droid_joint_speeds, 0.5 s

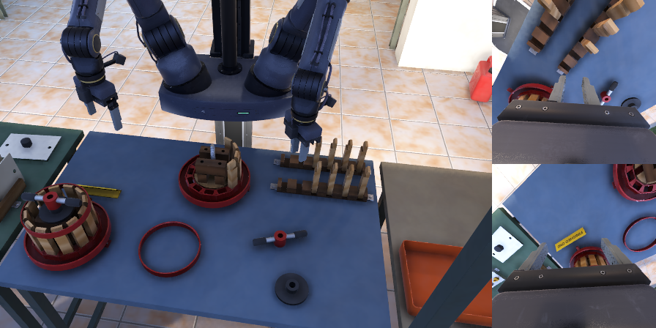R joints -18 13 -31 109 -16 58 31, 393 -309 247, -1 0 -100, 56 83 0, 100. L joints -1 25 -2 113 -28 44 -40, 414 229 163, 0 -1 -100, 86 51 0, 30. Torso joints 570. Base. Camera 1242 119 931, -71 -3 -70, -5 100 0

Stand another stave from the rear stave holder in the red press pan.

[0.00, 0.00, 0.00, 0.00, 0.00, 0.00, 0.00, 0.09, -0.03, -0.04, -0.34, -0.01, 0.18, -0.07, 0.98, 0.73, 0.000, 0.000, 0.000, 0.000]
